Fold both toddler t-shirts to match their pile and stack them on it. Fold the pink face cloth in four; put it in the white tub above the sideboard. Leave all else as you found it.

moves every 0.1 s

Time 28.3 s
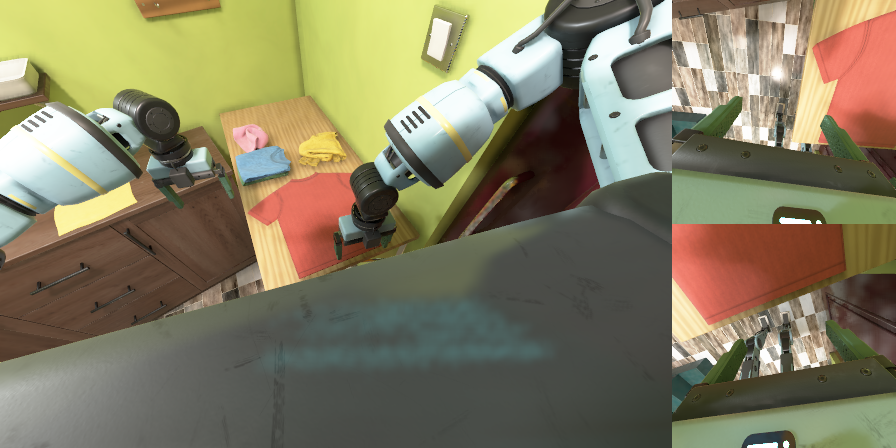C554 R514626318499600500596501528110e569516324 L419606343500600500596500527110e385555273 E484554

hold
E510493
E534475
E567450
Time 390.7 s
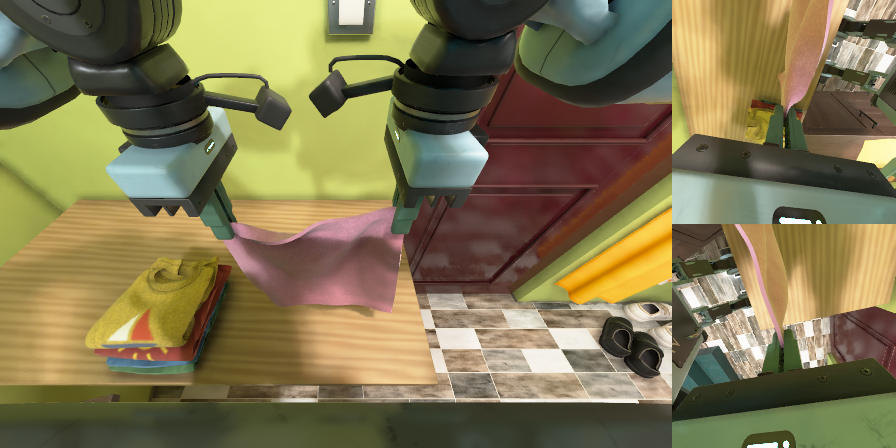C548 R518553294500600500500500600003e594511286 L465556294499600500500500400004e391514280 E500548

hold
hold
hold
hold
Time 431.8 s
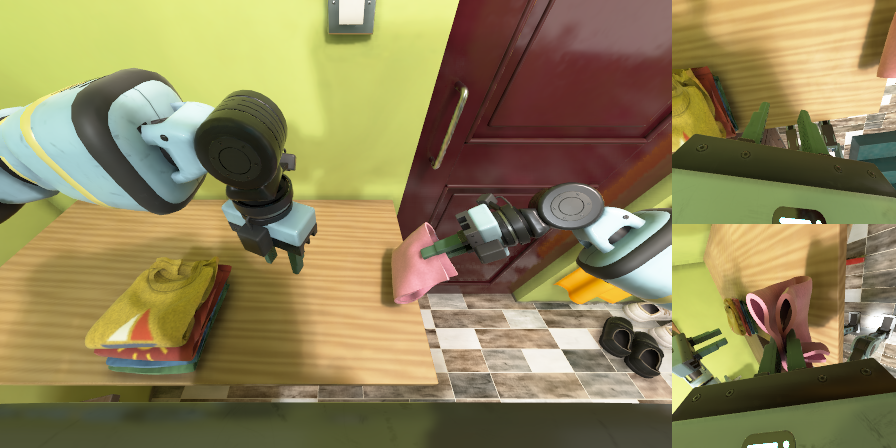C548 R543593311423564501564577500009e634569251 L477581298500600500591500458040e400533291 E500548

R498473495500500486500 L471488487499507500500
R497474494499500486500 L471490487500507501500
R497471494500500486500 L472491487500507501500
R497471493500500486500 L474492487499506500500
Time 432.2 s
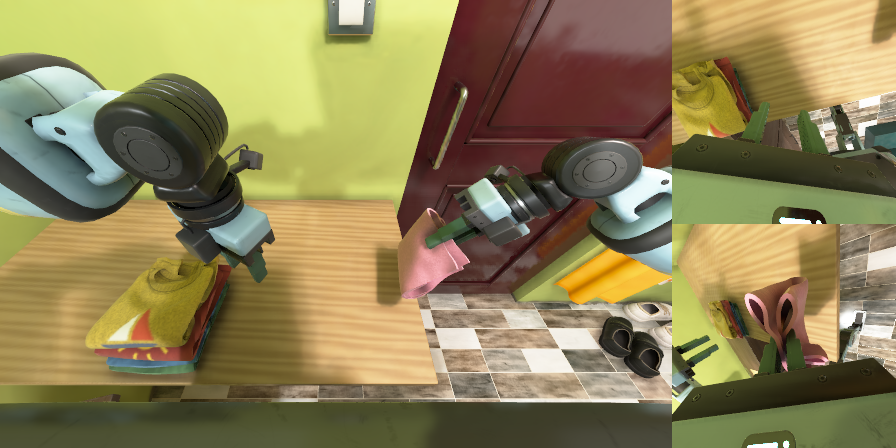C548 R542581309438578501578562500009e631562259 L464577292500600500586500449040e388532284 E500548

R498471492500500487500 L475493488499506500500
R498472492500499487500 L476494488500506500500
R498472493499499487500 L477495489500506500500
R498472493499500487500 L478496490500507500500
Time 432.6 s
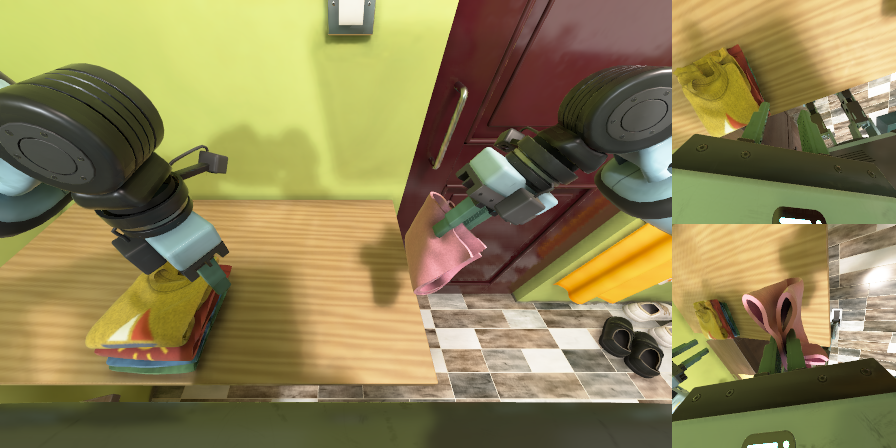C548 R541569305453588501588547500009e626554269 L454574287500600500581500441040e378533276 E500548

R499472493500500487500 L480496491500507501500
R499472493500500488500e485473518 L482497490500506501500
R500472493500500489500e486472515 L483497491499506500500
R500474494500500490500e488471511 L483497492499506500500
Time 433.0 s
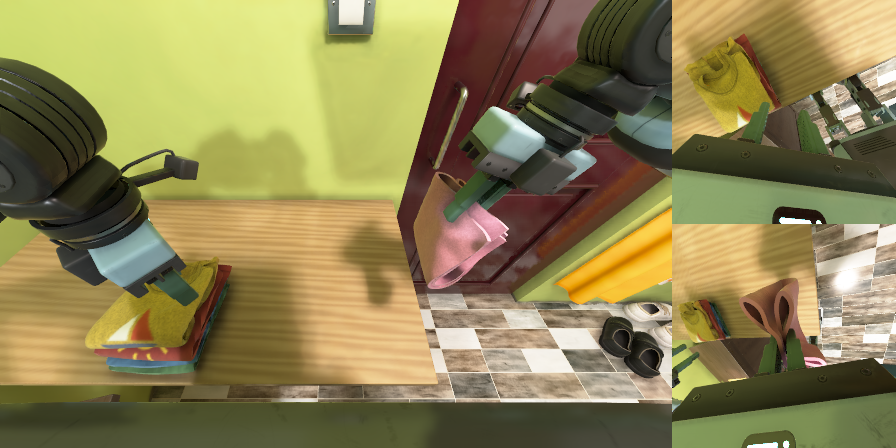C548 R540556302469595501595531500009e619543277 L446573283500600500575500434040e371533268 E500548

R500474494500500490500e489469508 L484498492500505500500
R500475495500500491500e491467504 L487498493500504500500
R500476495500500492500e492465501 L493499496
R501478495500500492500e491467499
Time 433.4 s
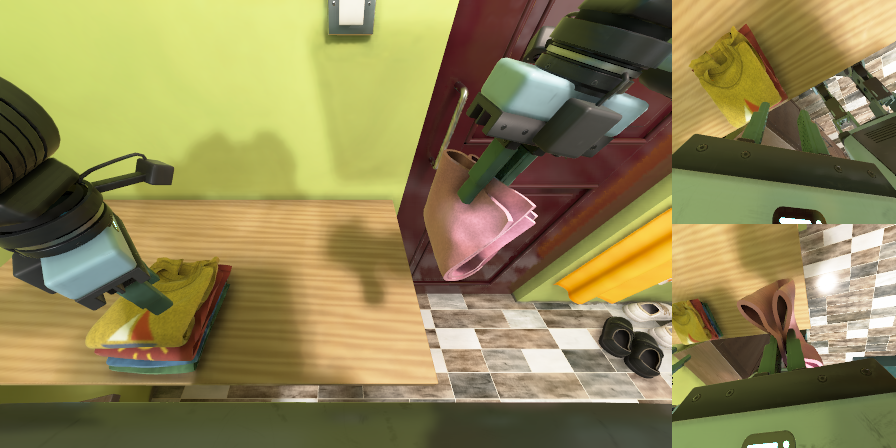C548 R540546300481598501598519500009e615529279 L440572280500600500571500429040e367534263 E500548

R501479495500500492500e492470498 L500500500
R500480496500500493500e492470496
R500481496500500494500e492472495
R500483497500500495500e494476494
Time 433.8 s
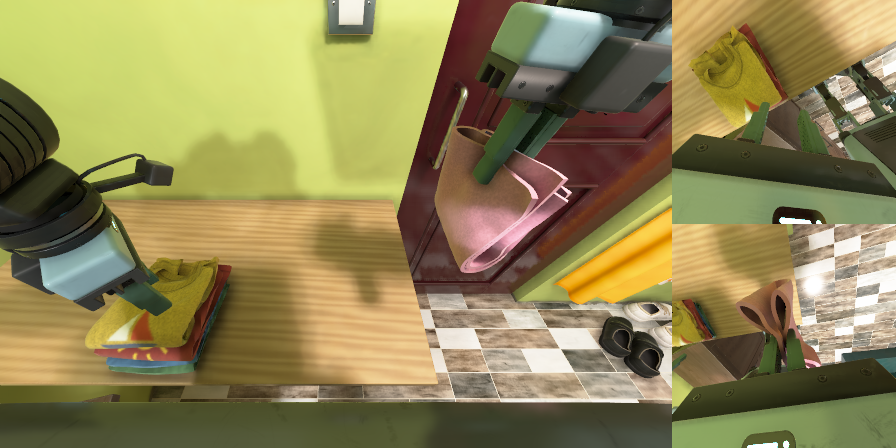C548 R540537298490600501600510500009e612517277 L440572280500600499571500429040e367534262 E500548

R500490498500500496500e497486496
hold
hold
hold
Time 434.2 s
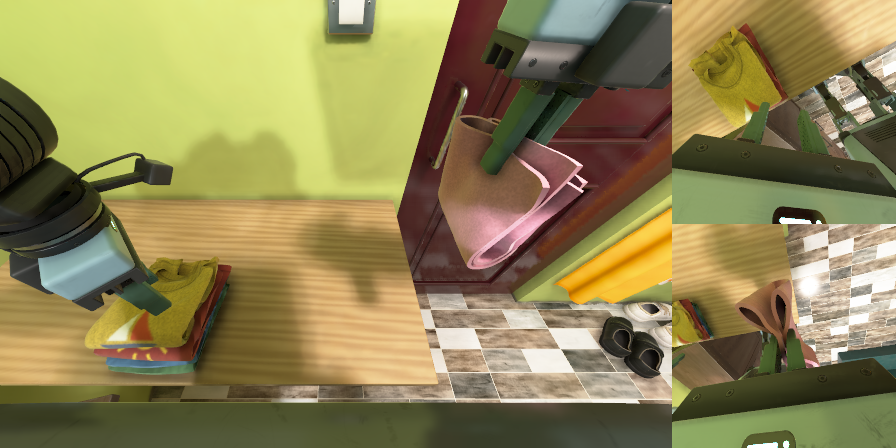C548 R540534297493600501600507500009e611513276 L440572280500600499571500429040e367534262 E500548

hold
hold
hold
hold
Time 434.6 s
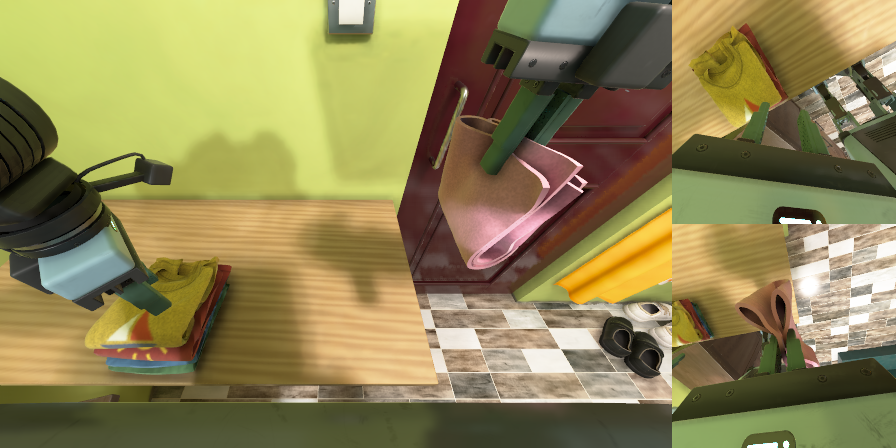C548 R540534297493600501600507500009e611513276 L440572280500600499571500429040e367534262 E500548

hold
hold
hold
hold
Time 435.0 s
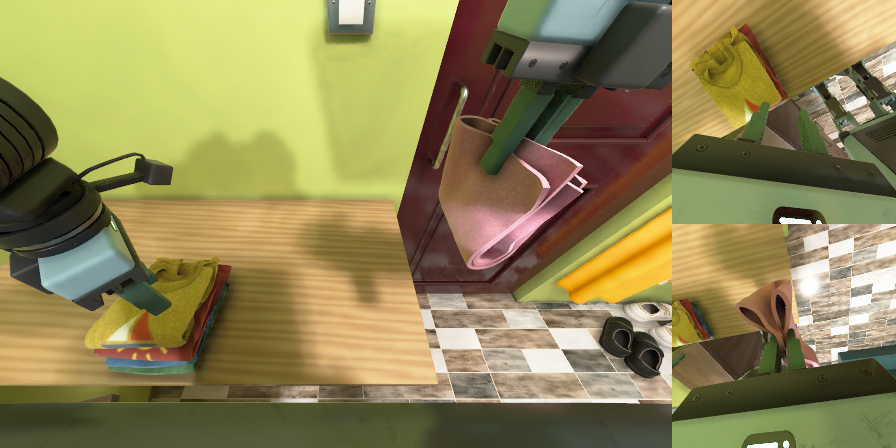C548 R540534297493600501600507500009e611513276 L440572280500600499571500429040e367534262 E500548

R500497500 L500498500
R500490499e497499504 L500491500501500500500e501499501
R500481498501500499500e495495506 L500481500e503497502
R500474498e494488503 L500474500501500500500e504490500
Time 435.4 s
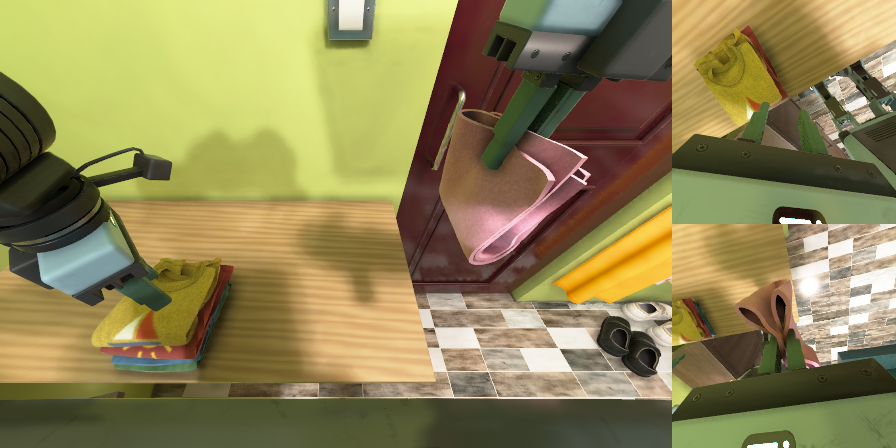C548 R540533298493600502600507500009e610515279 L440571282500600501571500429040e368537265 E500548

R500470499501500499500e493482500 L500471500501500500500e504486499
R500473499e495482497 L500474499e504485497
R500476499501500499500e496482495 L500477499501500500500e504484495
R500478499e496481493 L500478500e503483493
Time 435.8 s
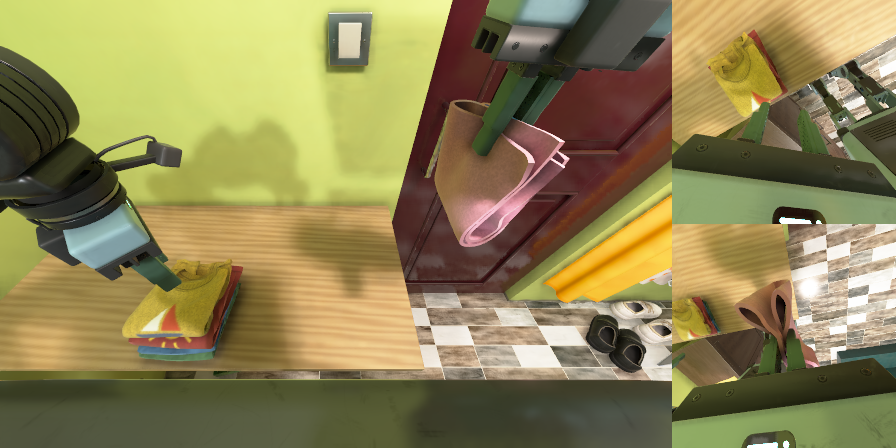C548 R540533305493600503600507500009e607519285 L440571289500600502571501429040e369542271 E500548

R500481499e497482491 L500481500e504484492
R500483501e496482489 L500483500e505486491
R500487503499500499500e497482487 L499486500499500500500e505488489
R500496504498500499500e497489489 L499495501498500500500e505496491
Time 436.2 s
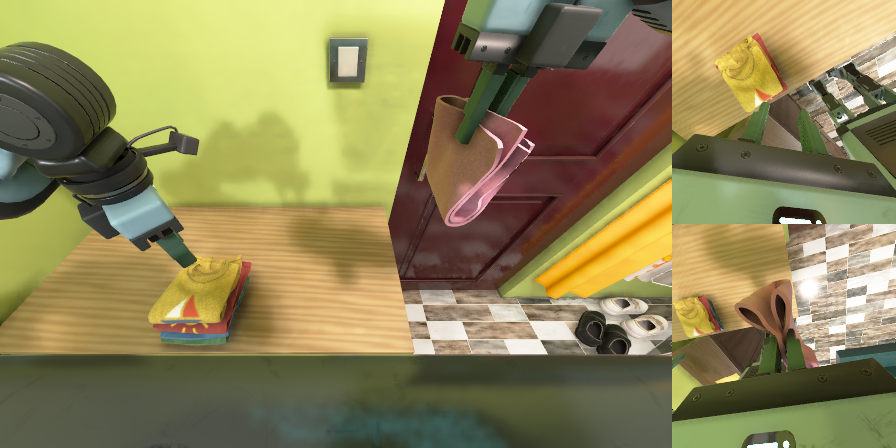C548 R540535314493600503600507500009e606521290 L440573298500600502571502429040e371545276 E500548

R500504504498500499500 L500503501497500500500e504504497
Le502505502
R500501501
hold
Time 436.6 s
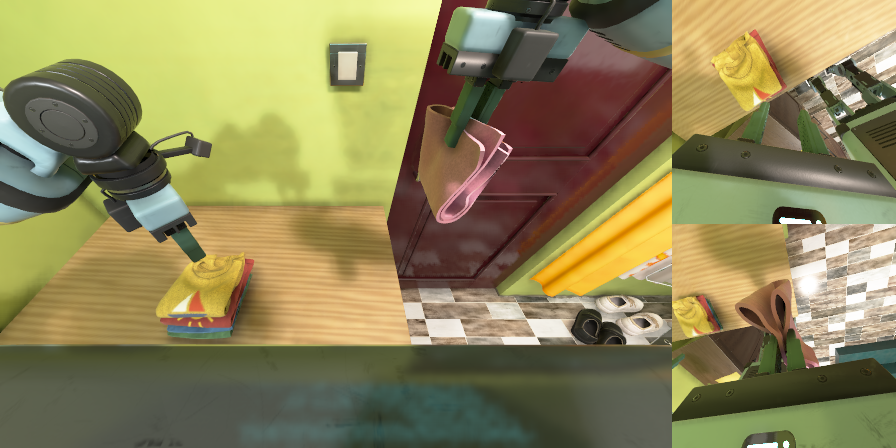C548 R540539320493600500600507499009e605524293 L440577303500600499571499429040e372550279 E500548

hold
hold
hold
hold
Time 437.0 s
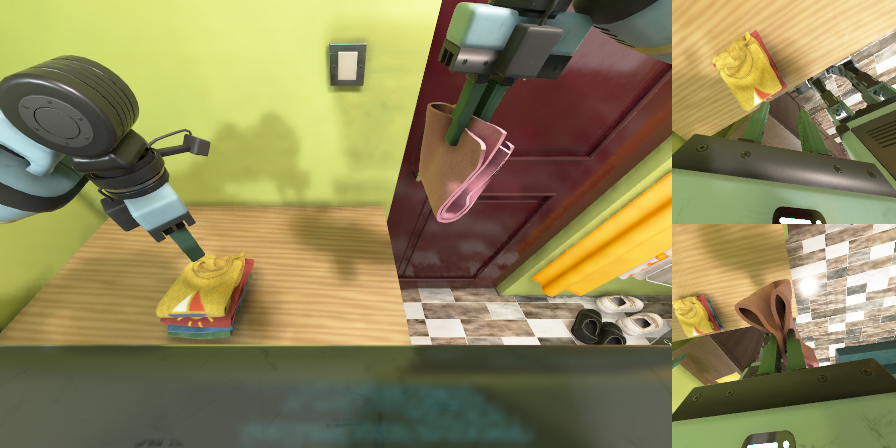C548 R540539320493600501600507499009e605524293 L440576303500600499571499429040e372550279 E500548

hold
hold
B498500505
B495499513
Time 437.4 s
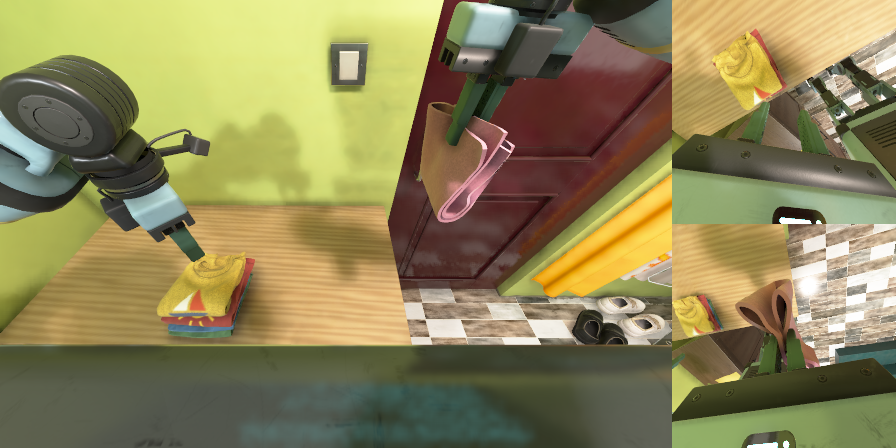C548 R540539320493600501600507499009e606523293 L440576303500600499571499429040e372550280 E500548

B492497523
B488495533
B484494544
B481493552
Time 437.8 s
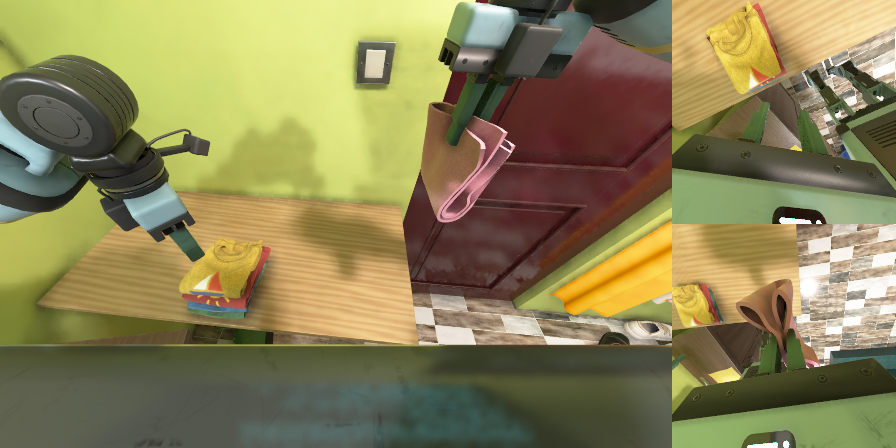C548 R540539320493600501600507499009e606523292 L440576303500600499571499429040e373550283 E500548

B479492560
R500499499500499500500 B477491566
B475490572
B473489575
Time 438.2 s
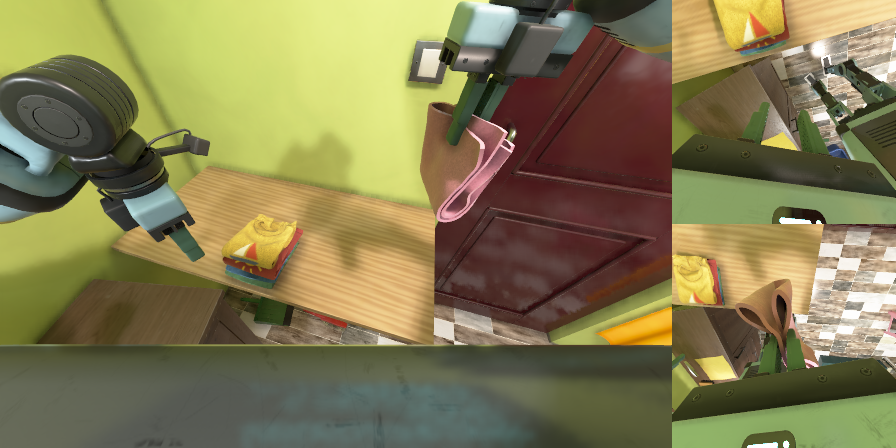C548 R540539320493600500600507499009e607523292 L440576303500600499571499429040e373550284 E500548

B472488579
B471488580
B471489581
B472489580
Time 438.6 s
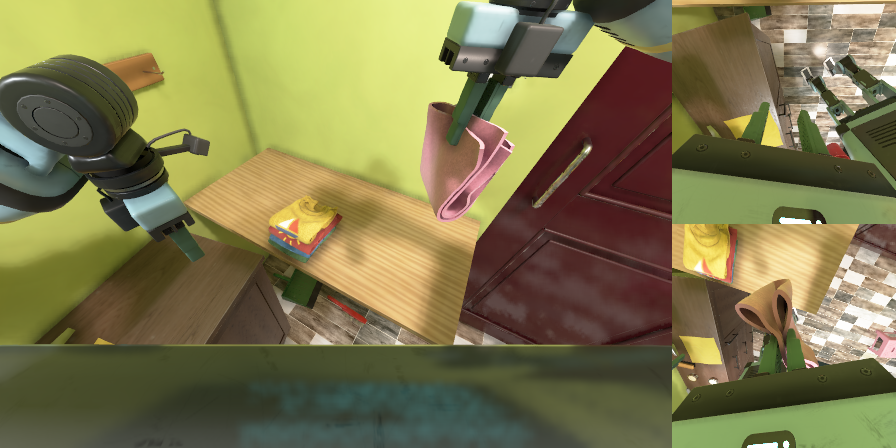C548 R540538320493600500600507499009e607523292 L440576303500600500571500429040e373550285 E500548

B473489577
B474489575
B476490570
B478491562
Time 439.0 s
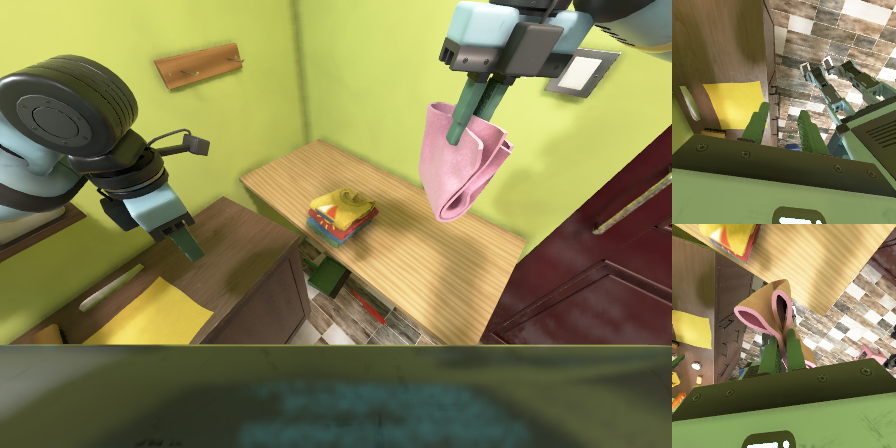C548 R540538320493600501600507499009e606523292 L440576303500600500571500429040e373550284 E500548

B480492556
B483494548
B487495538
B490496529
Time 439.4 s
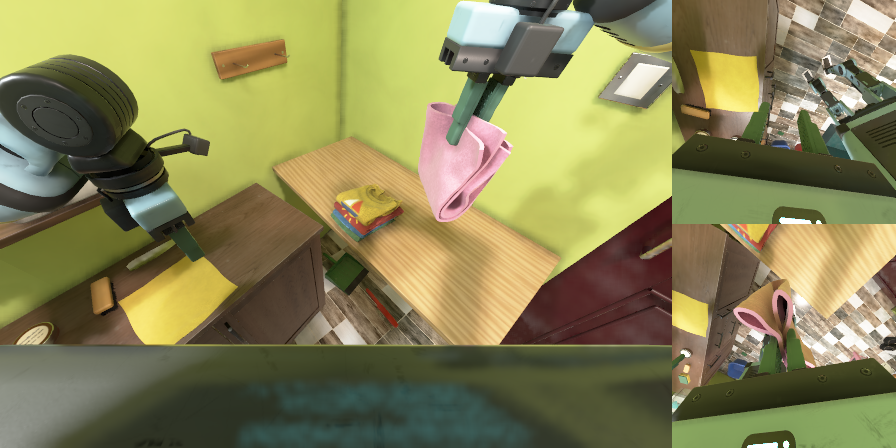C548 R540538320493600501600507499009e605523294 L440576303500600500571500429040e372550280 E500548

B493498519
B497500509
B500501505
B502502510
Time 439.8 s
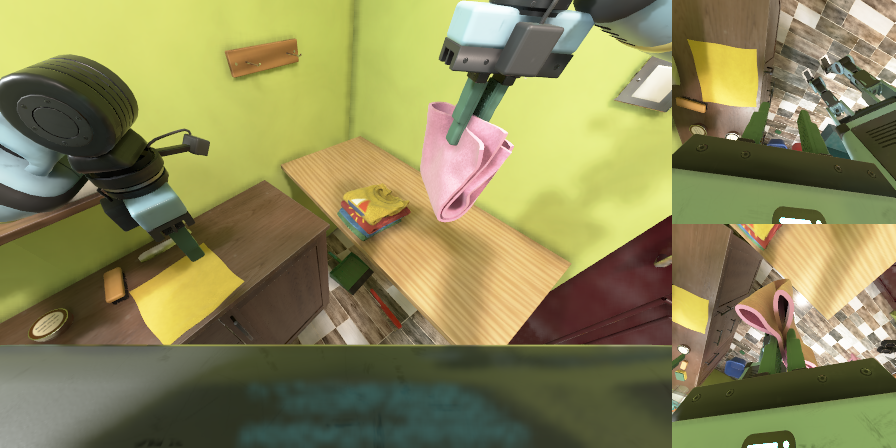C548 R540538320493600501600507499009e606523293 L440576303500600500571500429040e372550280 E500548

B504504519
B505506528
B506509537
B508511545
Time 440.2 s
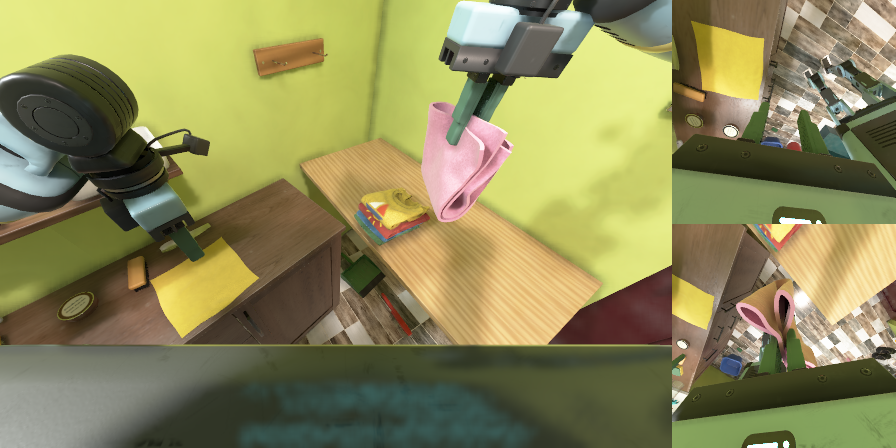C548 R540538320493600501600507499009e607523291 L440576303500600500571500429040e373550281 E500548

B509512553
B510514560
B511515565
B513516571
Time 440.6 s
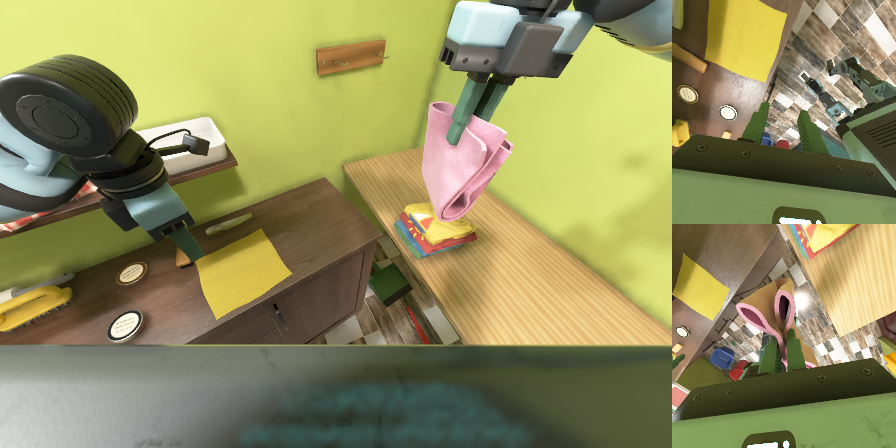C548 R540538320493600501600507499009e607523290 L440576303500600500571500429040e374550282 E500548

B513517574
B513519578
B514519581
B514519582
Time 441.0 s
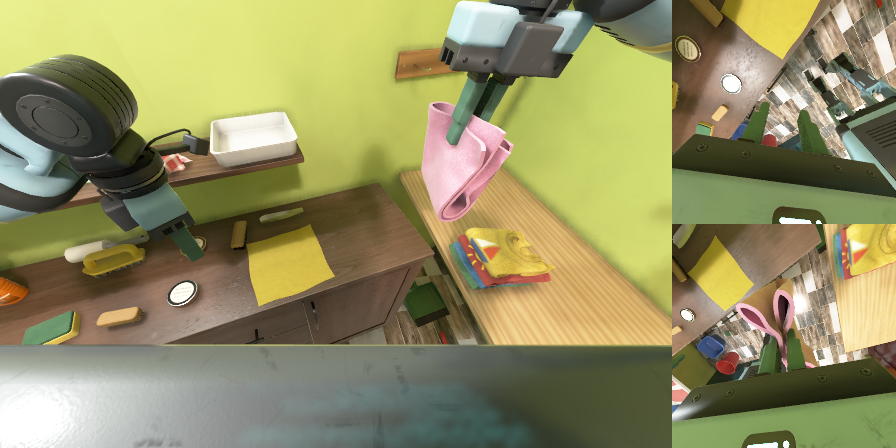C548 R540538320493600500600507499009e608523289 L440576303500600500571500429040e375550282 E500548

L500500500 B514520583
B514520582
B514519580
B513518578
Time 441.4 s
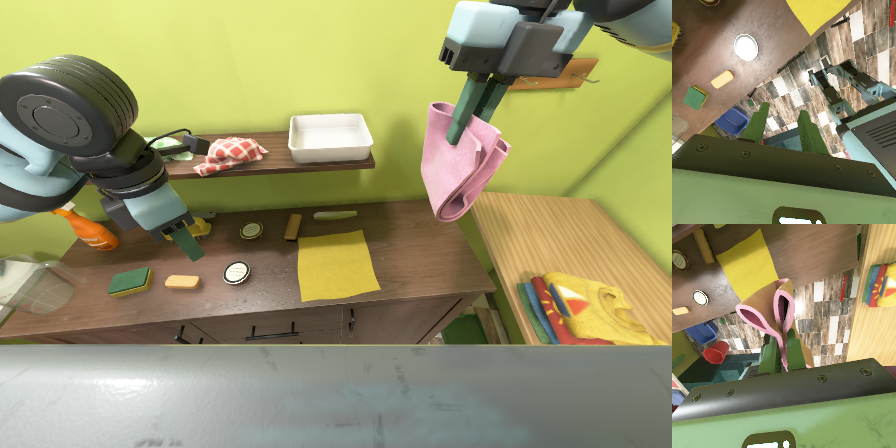C548 R540538320493600500600507499009e608523289 L440576303500600500571499429040e375550282 E500548

B513517575
B512516570
B511515564
B510514558
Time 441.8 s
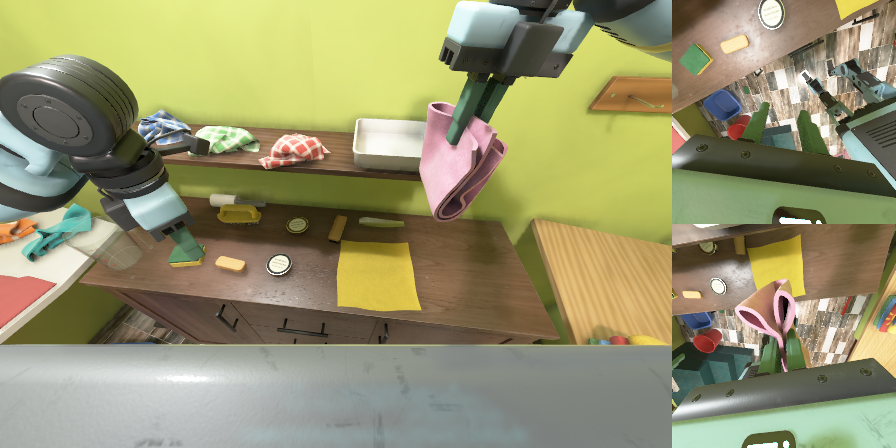C548 R540538320493600500600507499009e607523290 L440576303500600499571499429040e374550281 E500548

B509512553
B508510545
B507508536
R501500500500499501500 B505506528
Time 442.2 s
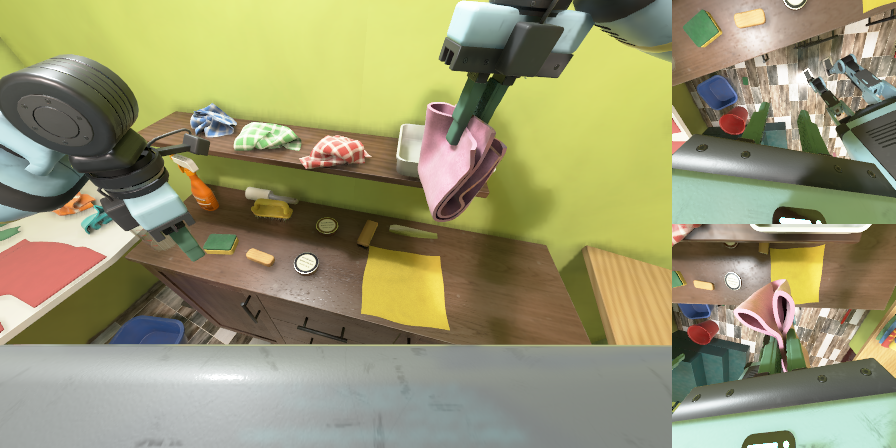C548 R540538320493600501600507499009e605523293 L440576303500600500571499429040e372550279 E500548

R501500500 B503504519
B502503510
hold
hold
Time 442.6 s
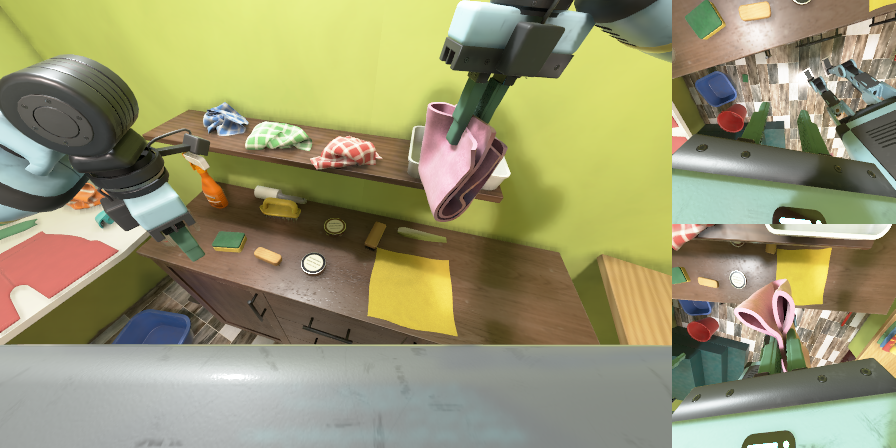C548 R540538320493600500600507499009e606524293 L440576303500600499571499429040e372550279 E500548

hold
hold
hold
hold
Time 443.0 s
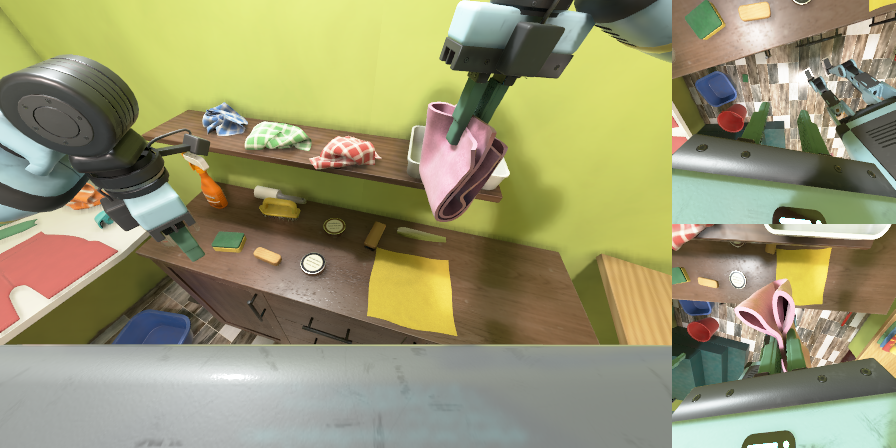C548 R540538320493600500600507499009e605524293 L440576303500600499571499429040e372550280 E500548

hold
E496496
E479476
E454446
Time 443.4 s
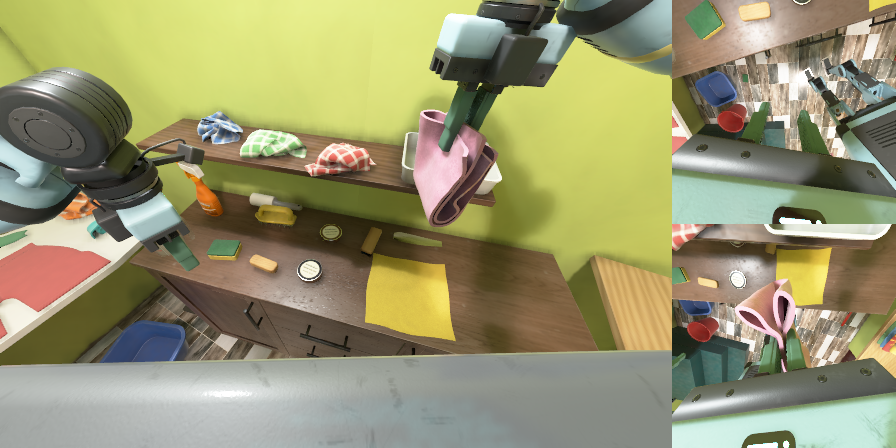C547 R538539320493600500600507501009e604524295 L439577301500600499572499431040e371550276 E499547

E431419
E423409
E434422
hold
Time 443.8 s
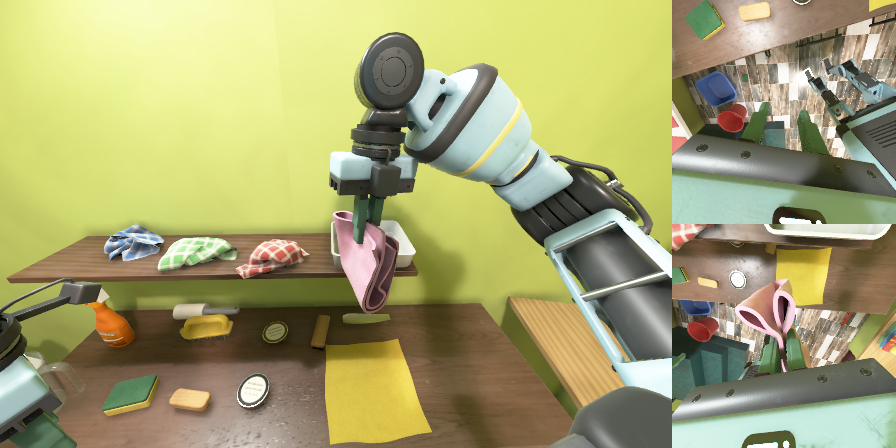C525 R507548325493600498594507533009e577533323 L418585276500600500590500457040e362559231 E480525

hold
hold
hold
hold
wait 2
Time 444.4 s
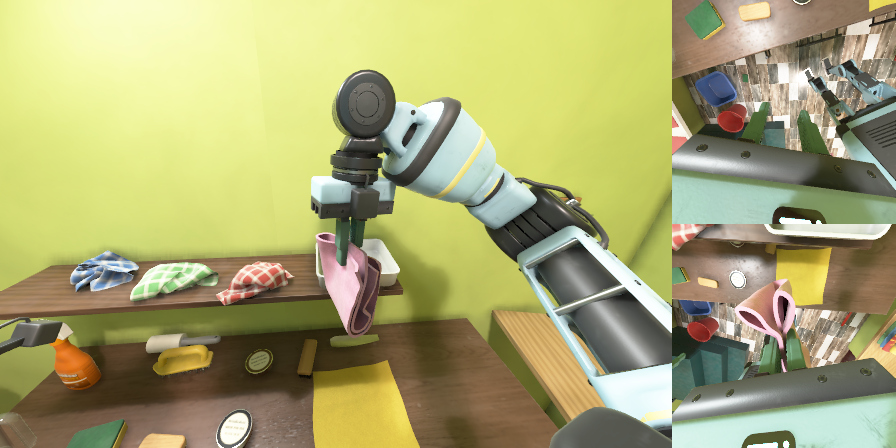C522 R503549326493600498593507537009e573534325 L416587272500600500592499461040e362560225 E478522

R500498505500500500500
R500496510500501500500e500495498
R499495513500502500500e501490497
R499495514500502500500e503486495
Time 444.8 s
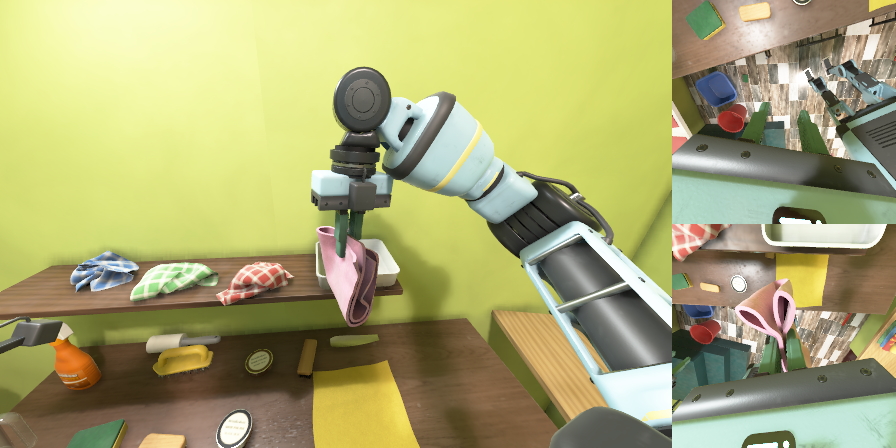C522 R503548330493600498594507534009e573532325 L416587272500600500592499461040e362560225 E478522

R499496516500502500500e502487495
R499493517501502500500e501485494
R499494518500503500500e499486495
R499495520500503500500e498488496
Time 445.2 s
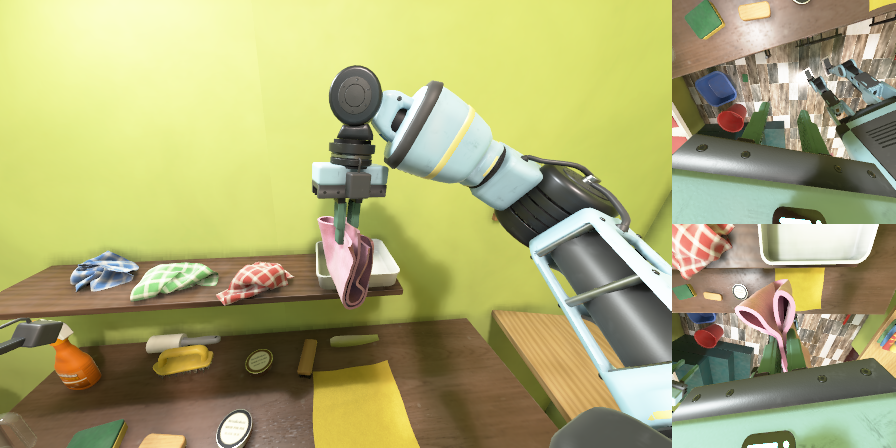C522 R502545337493600498595507530009e573526323 L417587272500600499592499461040e362560225 E478522

R499495521500503500500e497487495
R500496521500504500500e496487495
R500496522501505500500e495488495
R499498523501504500500e493490496
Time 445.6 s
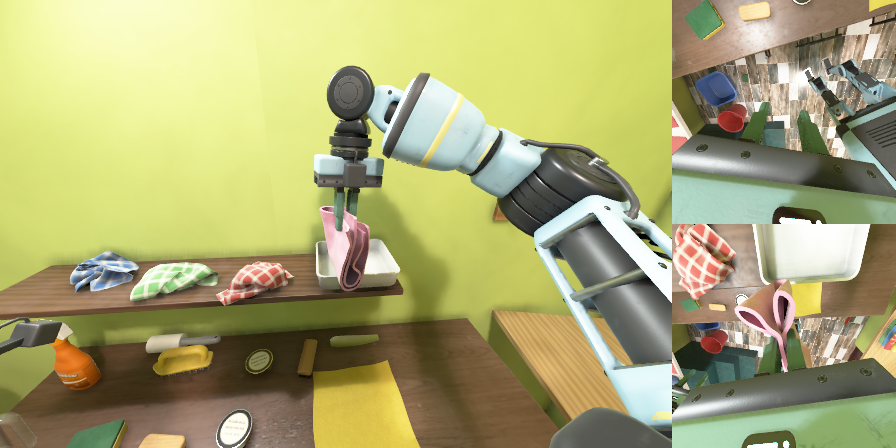C522 R502543347493600498597507524009e571521321 L417587272500600500592500461040e362560225 E478522

R499499525500504501500e492490496
R499501527500505501500e490491497
R498500528501505500500e486495499
R498500529501505500500
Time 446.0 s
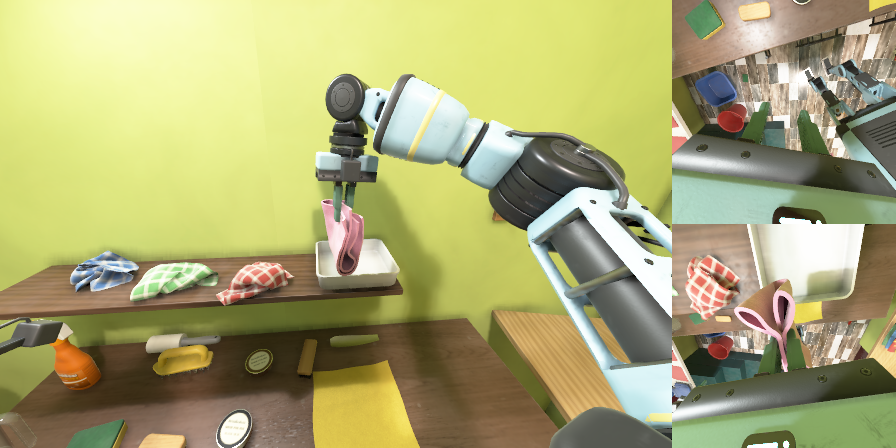C522 R501544359493600499598507518009e566517320 L416587272500600499592499461040e362560225 E478522

R499501528500505501500
R499501528500505501500
R499502527500505500500
R499501525501505500500
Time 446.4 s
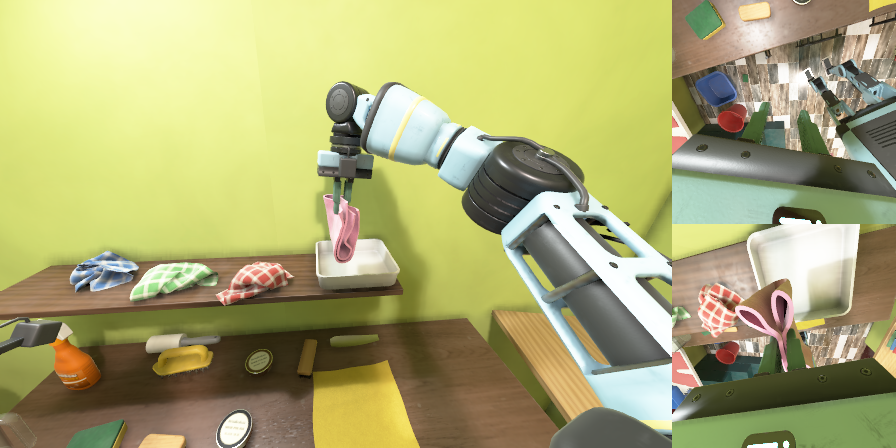C522 R501544370492600499599508512009e557519321 L417587272500600500592500461040e362560225 E478522

R500502522501505500500
R501503520500504501500
R501506518500503502500
R501510516500502502500
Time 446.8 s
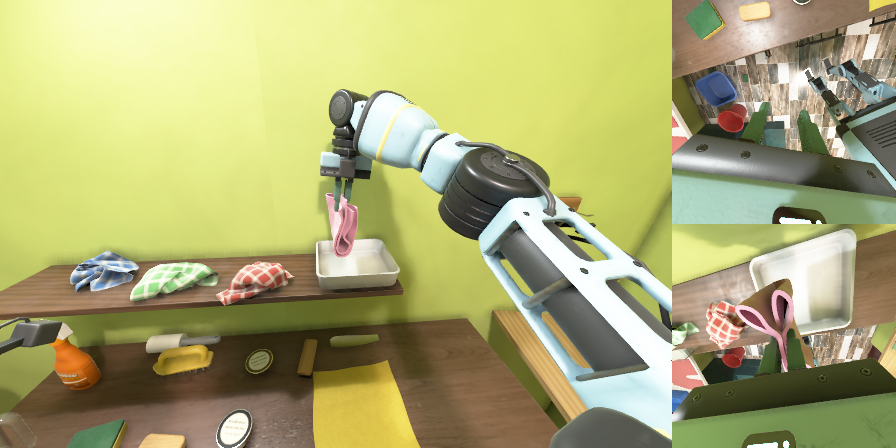C522 R501546379490599499599510508009e549521321 L417587272500600500592500461040e362560225 E478522

R501516513500502503500
R500520510500501503500
R501521506500501504500
R501518503500501504500e518507504
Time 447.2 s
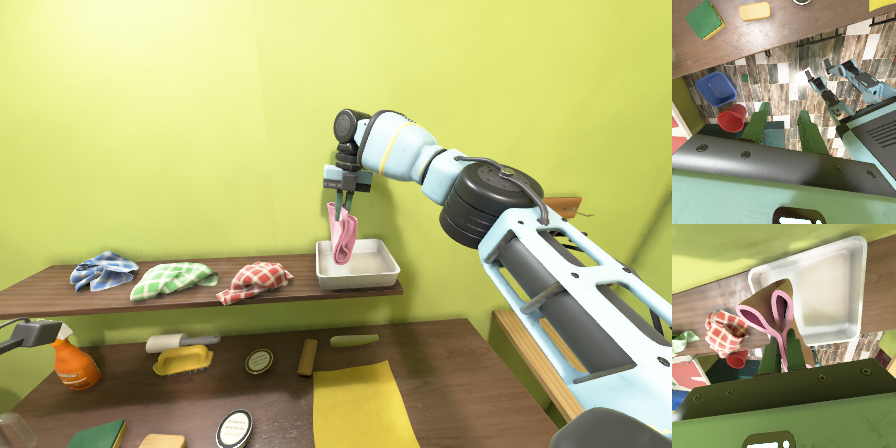C522 R502555382486599499599514507009e551525323 L417587272500600500592499461040e362560225 E478522

R501516501500501504500
R501514500500501504500
R501514500499501504500
R501511500499501504500
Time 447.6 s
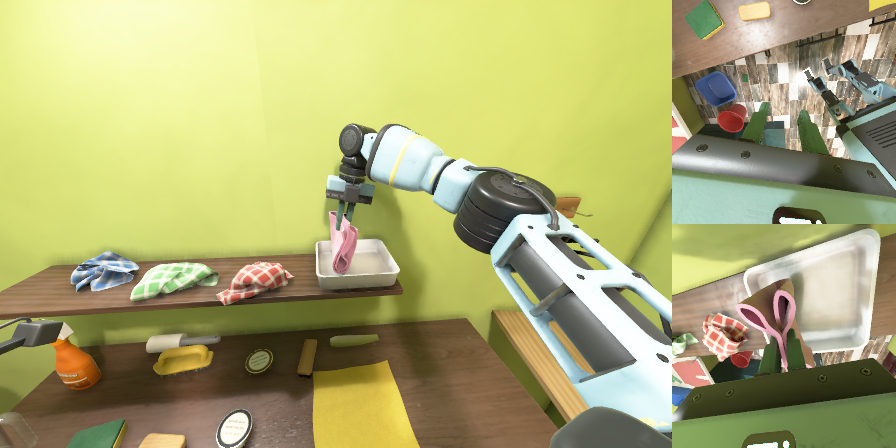C522 R502561383481598499598519506009e558528325 L416587273500600500592499461040e362560225 E478522

R501506499
R500501499500500502500
hold
hold
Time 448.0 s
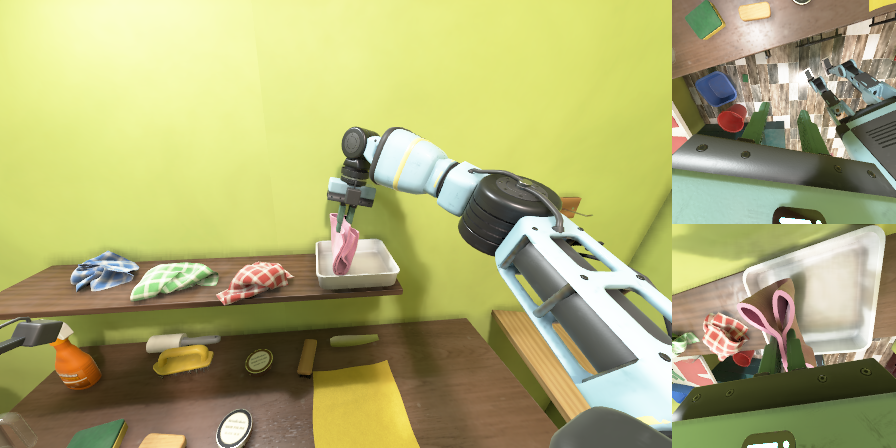C522 R502562383479598499598521506009e560530325 L416587273500600500592500461040e362560225 E478522

hold
hold
R500500500
hold
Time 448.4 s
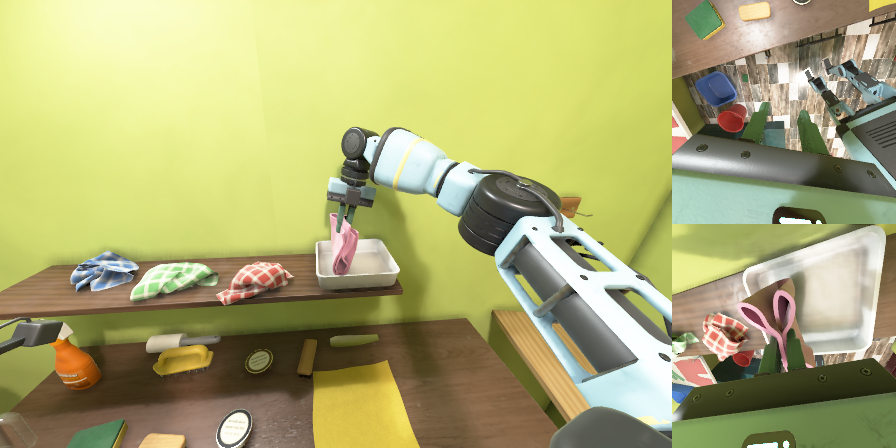C522 R502562383479598499598521506009e560530325 L416587273500600500592499461040e362560225 E478522

hold
hold
R500504500499501502500
R501508499499501503500
R501510498500501504500
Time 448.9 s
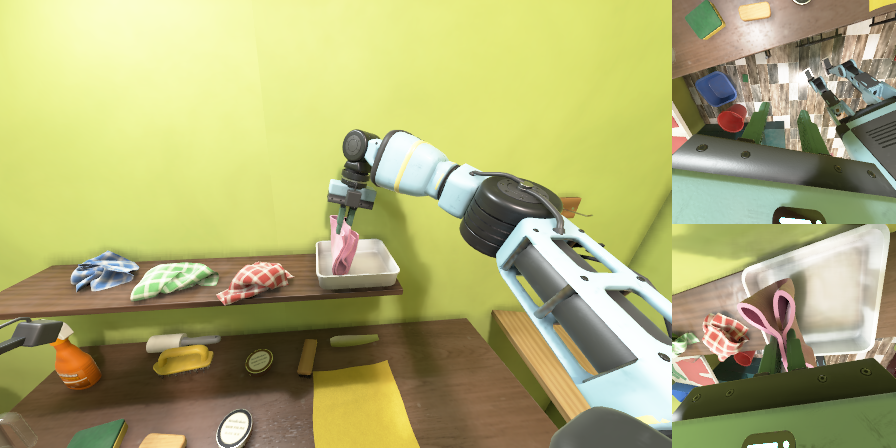C522 R502563382478598498597522506009e562531326 L416587273500600500592499461040e362560225 E478522

R502510498500500505500
R504510499499500506500
R505509500499500506500
R508507501499500506500
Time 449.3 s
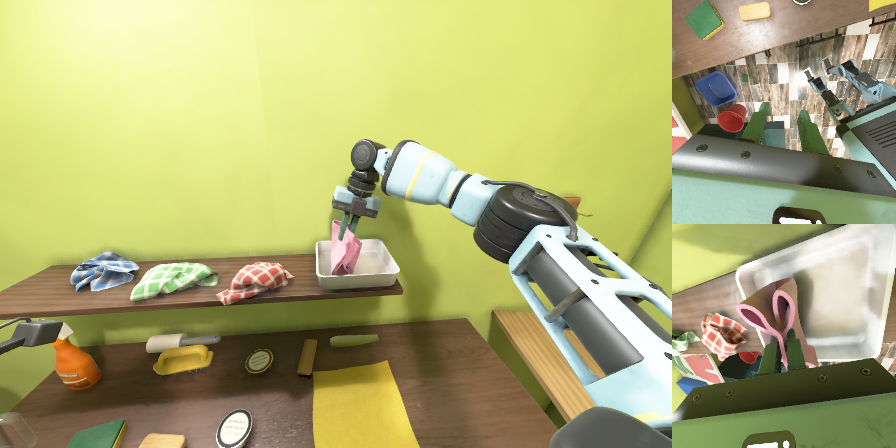C522 R504568382471596498596529506009e569534326 L416587273500600500592499461040e362560225 E478522

R511507501499500507500
R513507500500500507500
R513508500500500507500
R512508501499500507500e519506497
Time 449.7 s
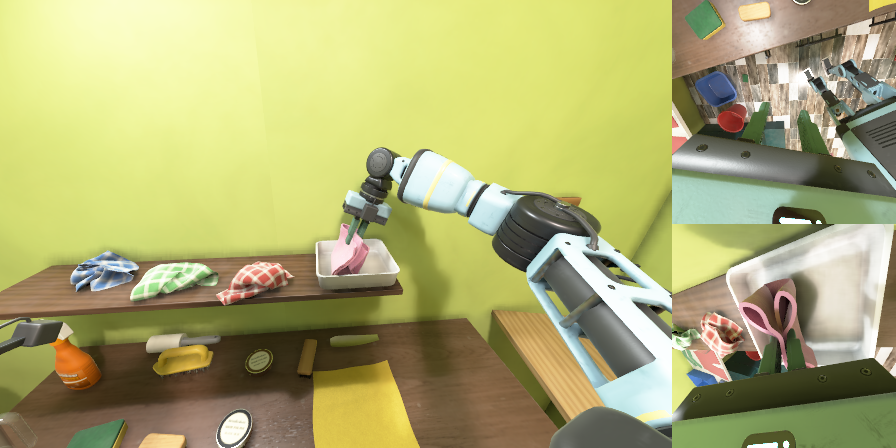C522 R509571382463593498593537506009e577538326 L416587273500600500592499461040e362560225 E478522

R511509501499500506500e517506497
R510509501500500505500
R510510500500500505500
R509509500499500505500
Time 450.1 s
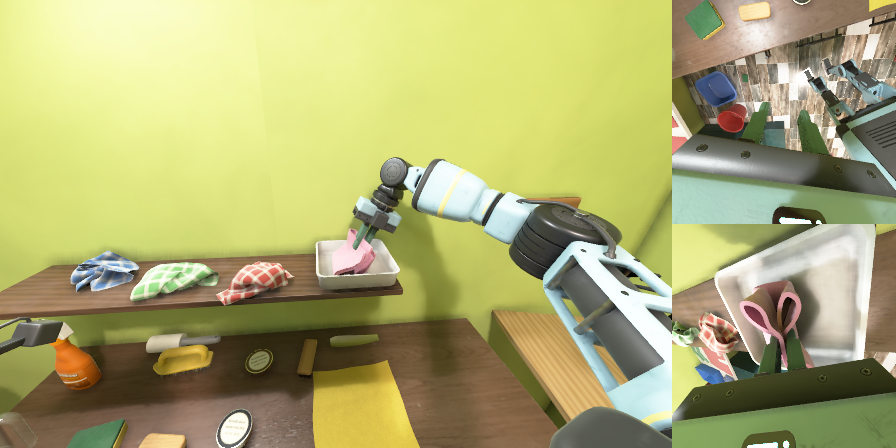C522 R514575383456590497590544506009e584541324 L416587273500600500592499461040e362560225 E478522

R508509500499500505500
R507508500500500504500
R506507501500500503500
hold
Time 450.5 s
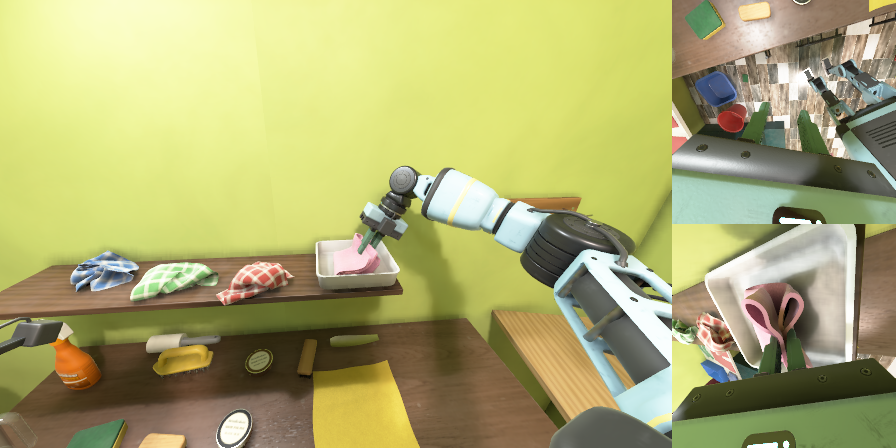C522 R517578383452588497588548506009e589544323 L416587273500600500592499461040e362560225 E478522

R501501500
R500500500500500501500
hold
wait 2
R501503500500500502500
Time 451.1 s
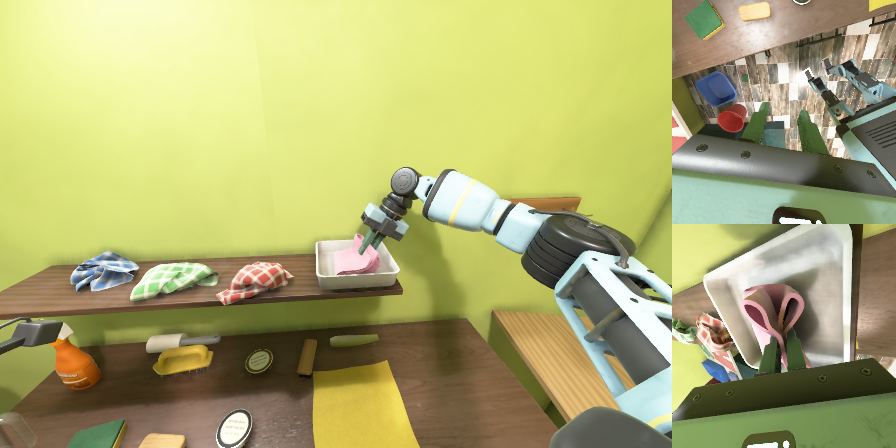C522 R517579383452587497587549506009e589545323 L416587273500600500592500461040e362560225 E478522

R503506500500500503500
R505508500499500504500
R505508500499500505500
R505508500500500505500
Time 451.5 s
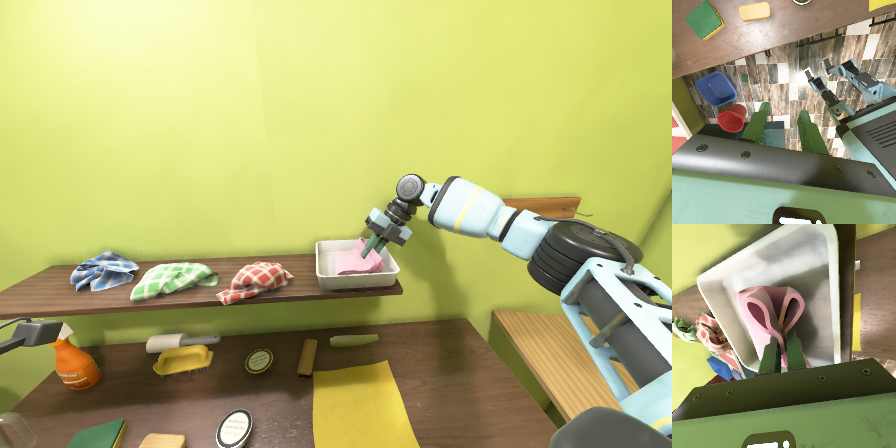C522 R519582383447585496585553505009e592547323 L416587273500600500592499461040e362560225 E478522

R504507500
R502504500500500502500
hold
hold
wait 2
